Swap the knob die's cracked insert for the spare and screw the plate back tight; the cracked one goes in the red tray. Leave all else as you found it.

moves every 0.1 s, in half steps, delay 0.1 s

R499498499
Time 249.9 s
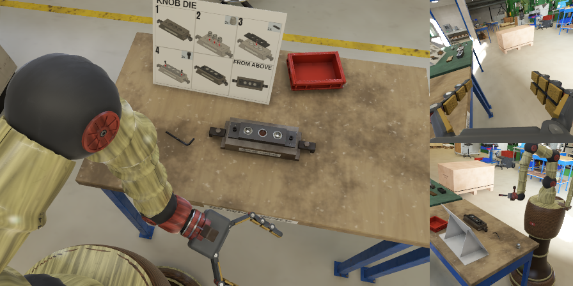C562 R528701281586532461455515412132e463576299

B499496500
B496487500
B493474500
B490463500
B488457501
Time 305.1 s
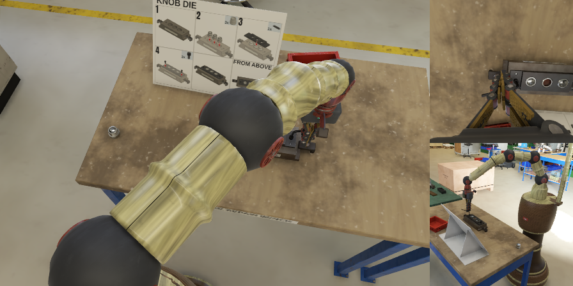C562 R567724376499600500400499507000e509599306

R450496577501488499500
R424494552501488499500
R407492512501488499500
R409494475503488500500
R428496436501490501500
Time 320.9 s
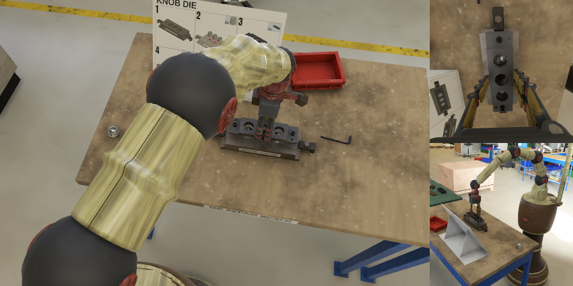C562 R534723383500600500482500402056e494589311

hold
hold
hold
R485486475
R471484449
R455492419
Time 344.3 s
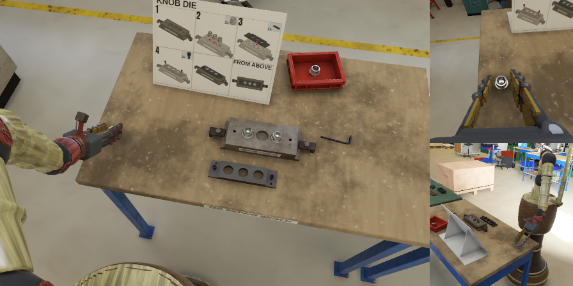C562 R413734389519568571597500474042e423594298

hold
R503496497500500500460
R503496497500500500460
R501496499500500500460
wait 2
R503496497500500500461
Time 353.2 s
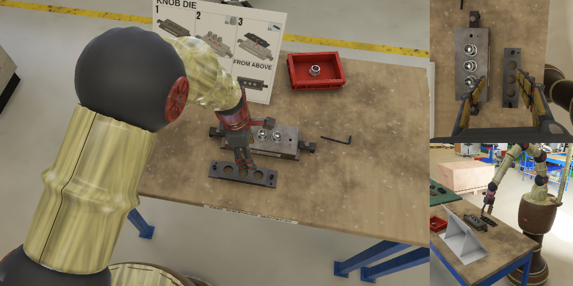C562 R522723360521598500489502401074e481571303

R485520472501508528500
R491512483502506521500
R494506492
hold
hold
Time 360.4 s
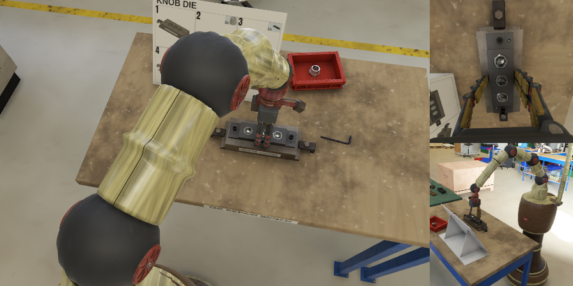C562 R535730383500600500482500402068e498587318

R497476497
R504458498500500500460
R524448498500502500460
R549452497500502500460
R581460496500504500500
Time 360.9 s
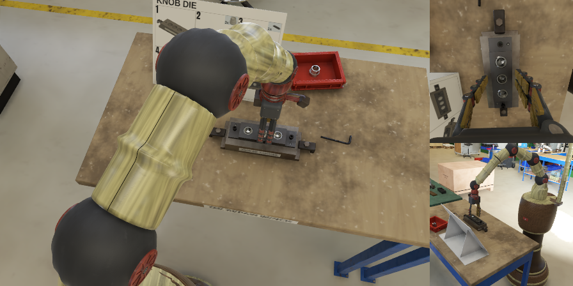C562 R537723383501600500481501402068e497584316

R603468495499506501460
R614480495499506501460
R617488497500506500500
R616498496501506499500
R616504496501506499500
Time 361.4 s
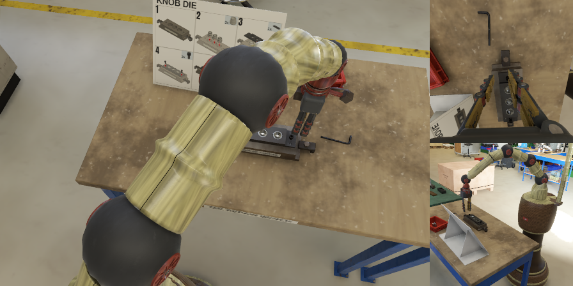C562 R564718383499600500477500403031e509589314

R614514495500506497500
R612522495500504497500
R600532495500504497500
R586540496501504499500
R561542497501504499500
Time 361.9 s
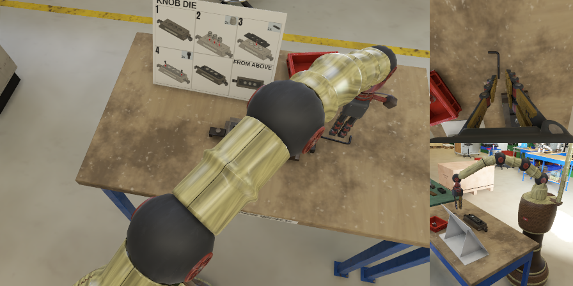C562 R592724382499600499473499404021e525606314

R538534497501504499500
R517518499
hold
hold
hold
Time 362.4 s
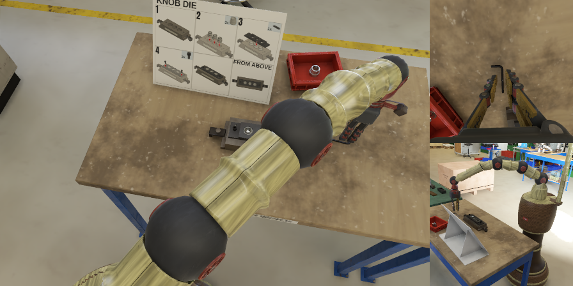C562 R600730382499600500471500404021e531618315

R497498497
hold
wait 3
R496494499
hold
R496494499
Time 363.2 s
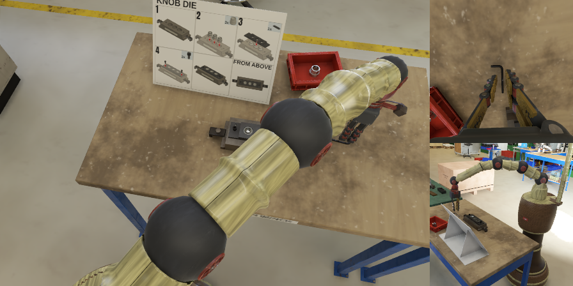C562 R600730382500600500471500404021e531618315

hold
hold
R496514496
R496530493501502499500
R496542493
R496534496501502499500
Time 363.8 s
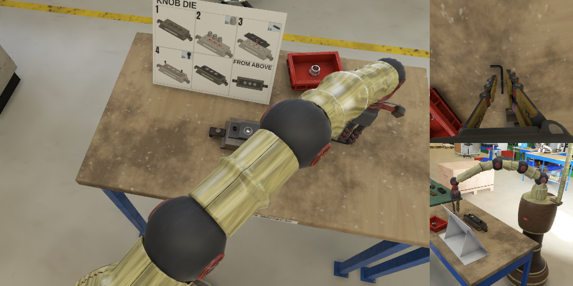C562 R599733381500600500470500404021e531619315

R497524497
R497516497
R499512499
R497512497
hold
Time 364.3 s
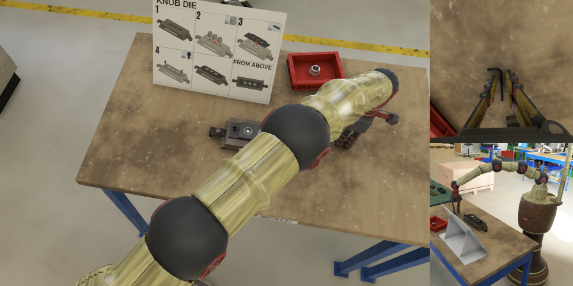C562 R599740381500600500470500405021e532623316

hold
R497504497500500500486
hold
hold
hold
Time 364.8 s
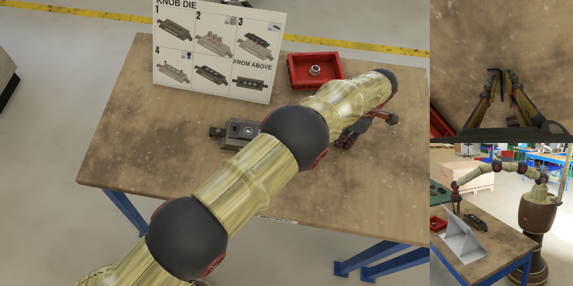C562 R599740381500600500469500405021e532624316

hold
hold
hold
hold
hold
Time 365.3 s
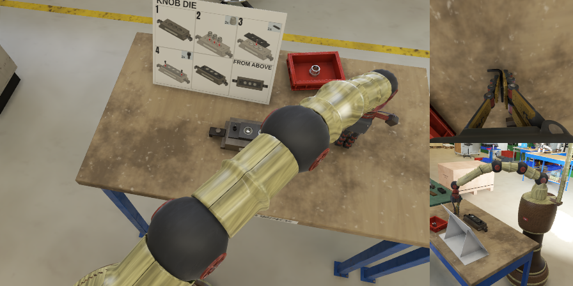C562 R599741381500600500469500405007e532624316

R496502499500500500497
hold
hold
hold
hold
hold
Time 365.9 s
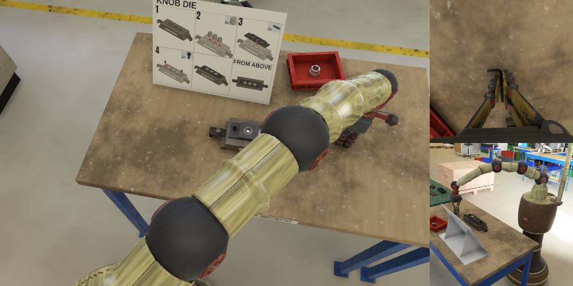C562 R599741381500600500469500405007e532624316

hold
R493478499497498497500
R489454498493494496500
R479430499483484489500
R466424495474476484500
R453426497468472481500
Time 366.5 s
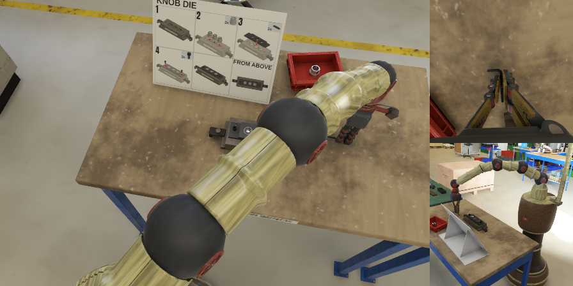C562 R597734381504600495474496404006e529619317

R448432498467472480500
R442438498465472481500
R435444497465472481500
R431448495464472480500
R426454497465472479500
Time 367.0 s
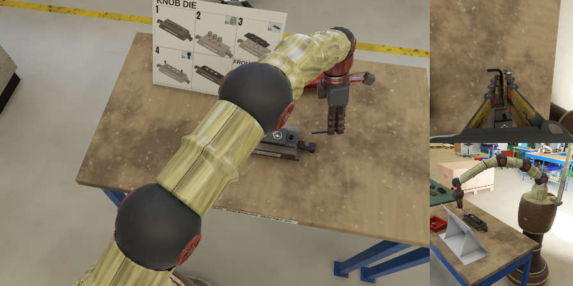C562 R585719381524593472495472404006e514606324

R425460498465472481500
R422466498465472481500
R422470498465472481500
R418474497464470480500
R418476500465472481500
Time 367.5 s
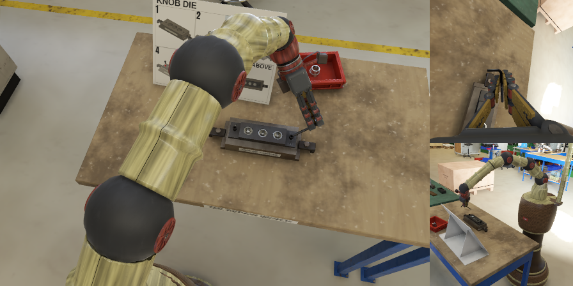C562 R566710381548576456510446417006e496600330

R416482499467472480500
R419486498467472480500
R418490497467472480500
R419496498465472481500
R418500500465472481500
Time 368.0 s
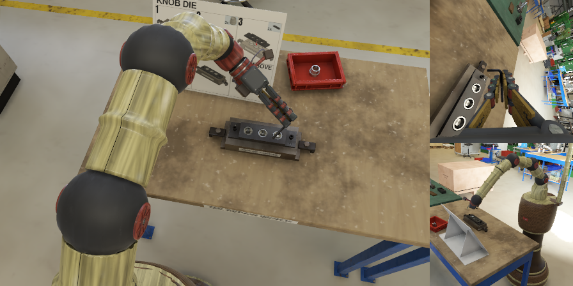C562 R546706381571552453517422440006e478601336

R419504498467472480500
R421506500467472480500
R424512500468474481500
R424518500468474481500
R429526500468474481500
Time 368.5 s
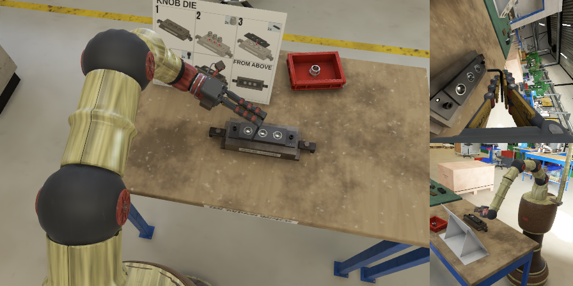C562 R526708381588526461514406468006e460608342

R435530499468474481500
R449532499473478485500
R463528498480482489500
R476522499484486491500
R482520499488488492500
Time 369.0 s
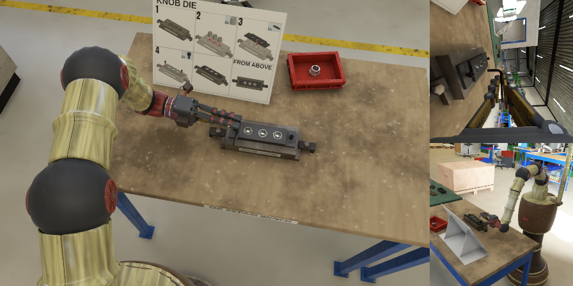C562 R511715382597505477504400494006e447621345

R489512498493494496500
hold
R501498499500500500500
hold
hold
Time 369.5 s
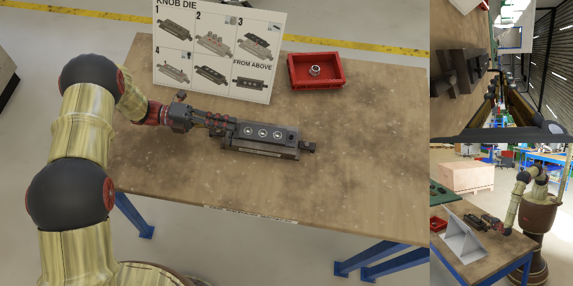C562 R508718382598500482500400500006e444625346

hold
R501496496
hold
hold
hold
hold
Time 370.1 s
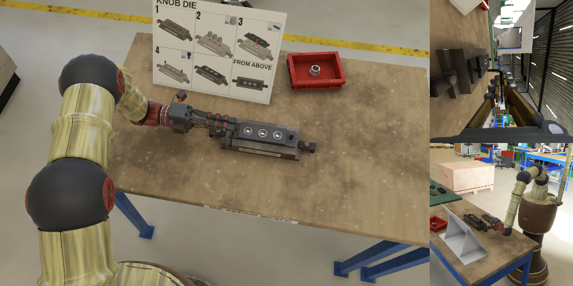C562 R508718382598500482500400500006e444625346

R506498497
R506500497
hold
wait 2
R500504500
R496510502
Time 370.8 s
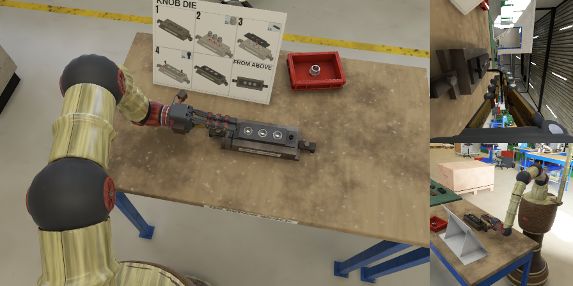C562 R508719382598500482500400500006e445626346

R496514502
R499510501
R501510499
R503508497
hold
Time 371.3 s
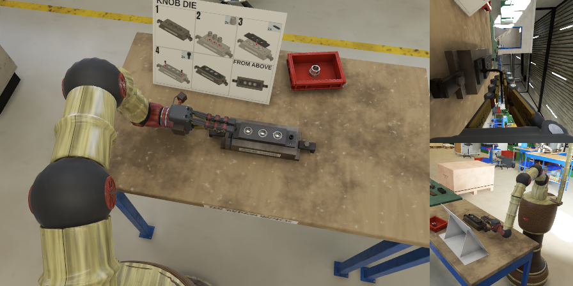C562 R508722383598500482500400500006e444629347

R501500499
hold
hold
R501498499
R501500499500500500509
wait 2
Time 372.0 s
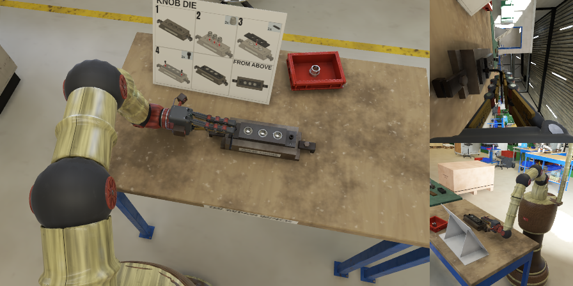C562 R507723383598500482500400500006e444630347

hold
hold
hold
R498498496
R487496499
R476494502
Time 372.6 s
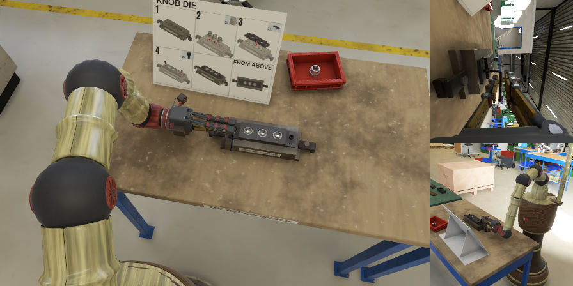C562 R507723383598500482500400500016e444630347

R473484505
R479476502501500501485
R489464500506504511500
R497462497512508519500
R501464499518512528500
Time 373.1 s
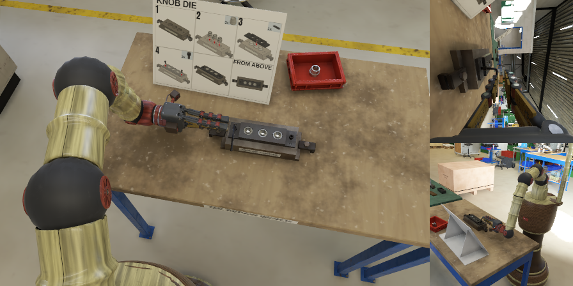C562 R502720383598503481502400499016e441626346

R504476496521514533500
R507482498521516536500
R510486495521516536500
R510486495522516535500
R511488494522516535500
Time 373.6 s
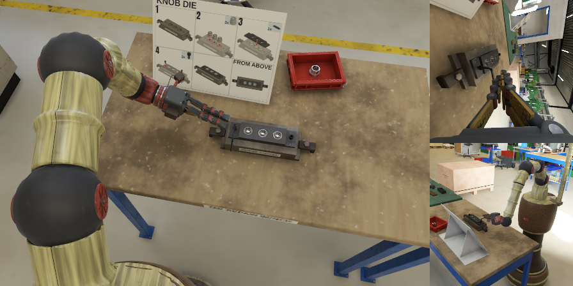C562 R503714383591532473528406481000e446606340

R513488495521516536500
R514490494521516536500
R515490495522514535500
R515492495522514535500
R517494494522514535500
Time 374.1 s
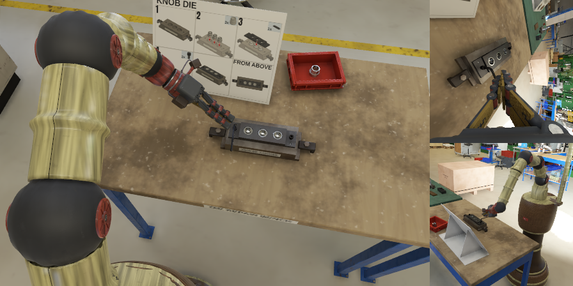C562 R506712382573562472550423460000e455590332

R518494495521516536500
R520496494521516536500
R521496495521514536500
R524500492522514535500
R524500492522514535500
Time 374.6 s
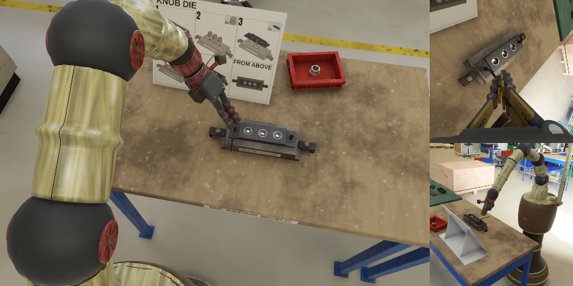C562 R510712381547585478563450441000e467579323

R525502491522516535500
R527502492521516536500
R529504492521514536500
R528504493521514533500
R525502493519512529500
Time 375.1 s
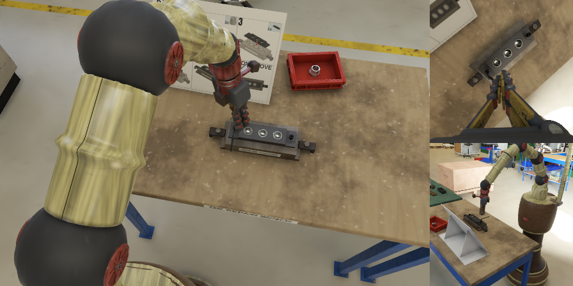C562 R517713380517598490565482426000e480573315

R520502494515510522500
R511500497509506514500
hold
hold
hold
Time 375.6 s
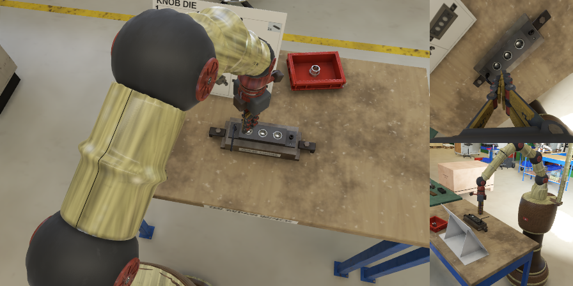C562 R521714379500600500561501421000e488573311

hold
hold
hold
R496498496
hold
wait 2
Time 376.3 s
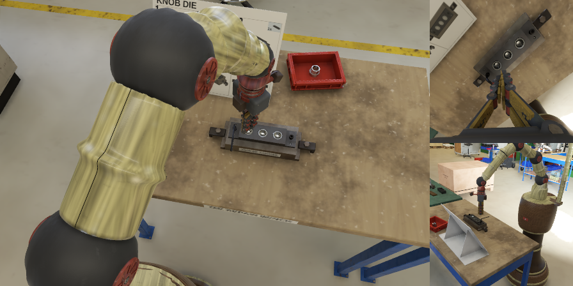C562 R521714379500600500561500421000e488572311

R503518497
R506538497
R504546496
R498530496
R484516485
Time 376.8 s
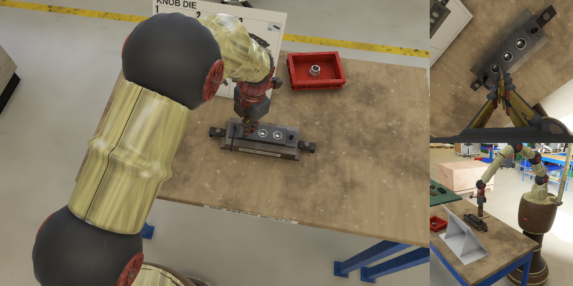C562 R522721379500600500561500421000e489576313

R470504477
R458498477
R450496483
R439498501
R429498521
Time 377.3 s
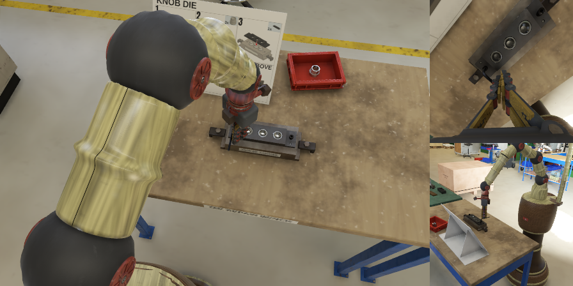C562 R513723375500600501561500421000e486574312

R435498552
R453498574500502500500
R492498591
R528498587
R567496563501502501500
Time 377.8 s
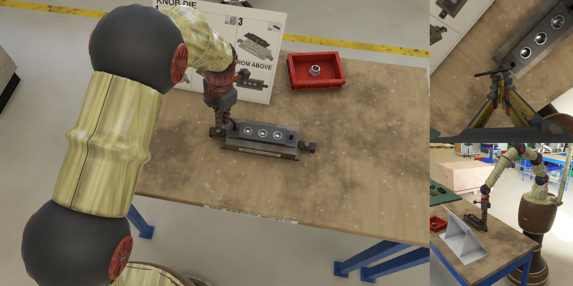C562 R503723391501600500560499420000e479578320

R587498530
R591496484503504500500
R580496449
R547496418501502499500
R514496406
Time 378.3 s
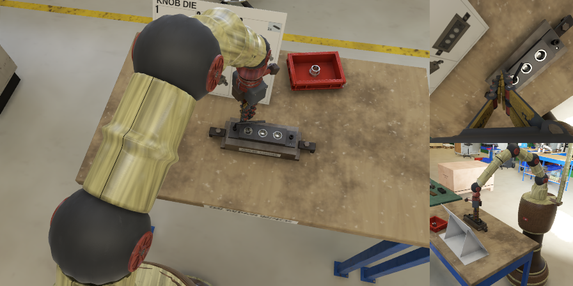C562 R522723392500600501558501419000e489584321

R466498411499502499500
R435496431
R408498469499502499500
R407498506
R420498548499502501500
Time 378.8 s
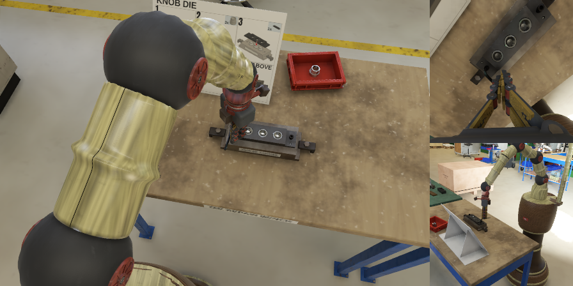C562 R510723376501600501557500418000e485575313

R447498577
R489498591499504501500
R528498587
R566498561501502501500
R587498530
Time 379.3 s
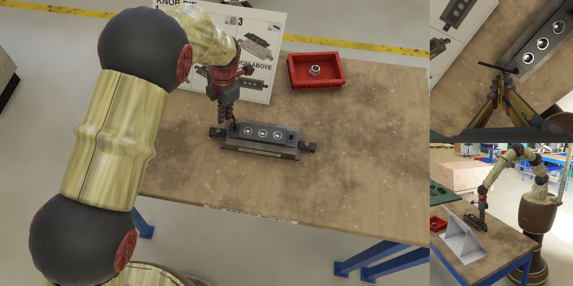C562 R505723395501600499555499417000e480581322

R593496486503502500500
R580496449503504500500
R548496419
R512498405
R467496412
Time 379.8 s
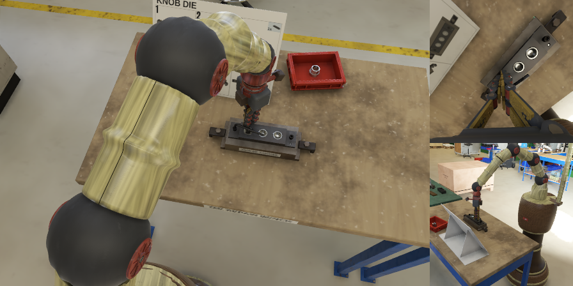C562 R523724387499600501554501416000e491583319

R441498428499502499500
R449498461
R477498484
hold
hold
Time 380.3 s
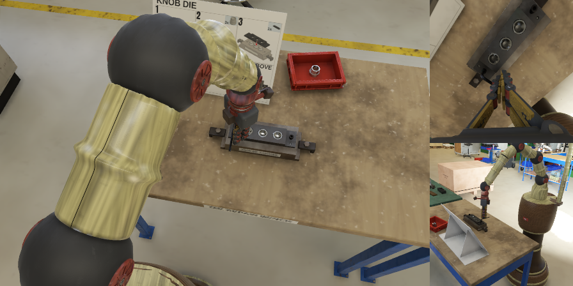C562 R515723375500600501553500415000e486575312

hold
R461496507
R426498521500502500500
R418498549
R444498574500502500500
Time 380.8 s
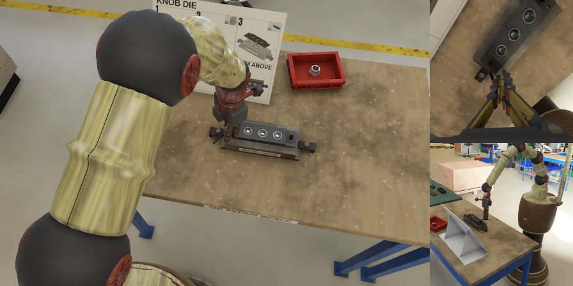C562 R506724378500600500552500415000e483575313

R489498591500502500500
R527498588
R566496564501502501500
R587496530
R593496486503504500500
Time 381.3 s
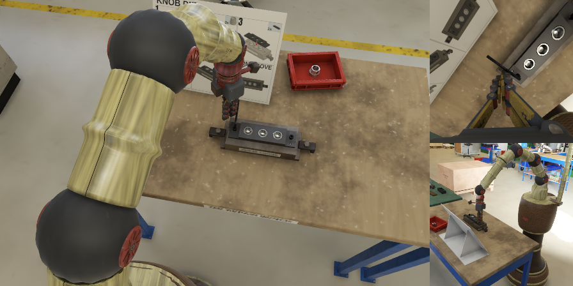C562 R510724397500600499551499414000e482584323

R580496449
R548496419
R514496406500502500500
R469496411500502500500
R437498430
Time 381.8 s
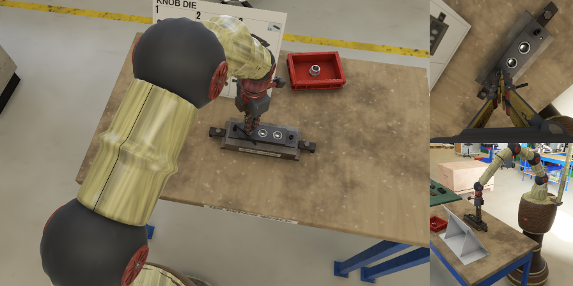C562 R523724382500600500549501413000e491581317

R410498468499502499500
R404498506
R420498548
R446498575499502501500
R489498591
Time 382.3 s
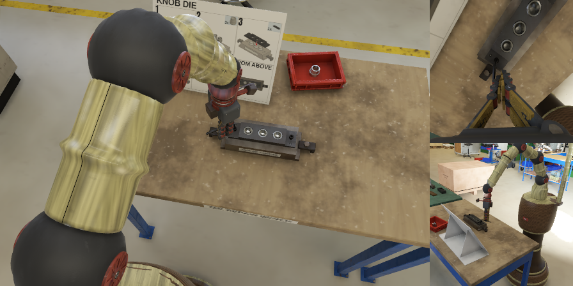C562 R503724382501600500548500412000e481576315

R526498587501504501500
R564498563
R589496531
R594496487501502501500
R582496451
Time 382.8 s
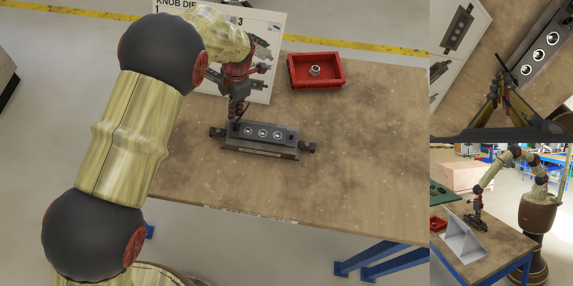C562 R515724398500600500546500411000e485585324

R548496419501502499500
R514496406
R474498413500502497500
R450498431499502499500
R434498460
